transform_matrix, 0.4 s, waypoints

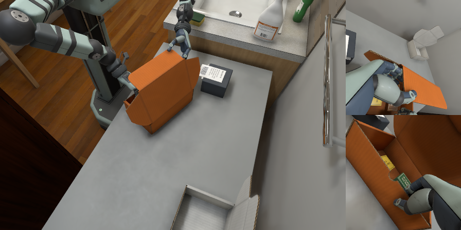R 430 -291 57, 16 -2 -99, 98 -13 17, 0, tips 14 34 104, 18 44 106, 3 43 104, -10 41 102. L 534 -173 231, -22 -98 0, -82 19 55, 32, tips 13 -20 104, 17 -63 105, 4 -65 105, -10 -67 102. Base. Camera 819 -721 773, -25 48 -84, 88 47 0
right matrix: 0.136 0.977 0.164 0.430 0.991 -0.134 -0.023 -0.291 -0.001 0.166 -0.986 0.057; gripper: 0.000; thumb: 0.014 0.034 0.104; index: 0.018 0.044 0.106; middle: 0.003 0.043 0.104; ring: -0.010 0.041 0.102
left matrix: 0.532 -0.817 -0.221 0.534 -0.120 0.186 -0.975 -0.173 0.838 0.545 0.001 0.231; gripper: 0.032; thumb: 0.013 -0.020 0.104; index: 0.017 -0.063 0.105; middle: 0.004 -0.065 0.105; ring: -0.010 -0.067 0.102
base: 0.000 0.000 0.000

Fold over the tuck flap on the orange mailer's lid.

right matrix: 0.136 0.977 0.165 0.431 0.991 -0.134 -0.025 -0.291 -0.003 0.167 -0.986 0.057; thumb: 0.015 0.054 0.094; index: 0.016 0.028 0.099; middle: 0.004 0.038 0.102; ring: -0.010 0.039 0.101
left matrix: 0.532 -0.818 -0.221 0.535 -0.119 0.186 -0.975 -0.170 0.838 0.545 0.002 0.232; gripper: 0.038; thumb: 0.013 -0.014 0.104; index: 0.017 -0.064 0.105; middle: 0.004 -0.066 0.105
base: 0.000 0.000 0.001
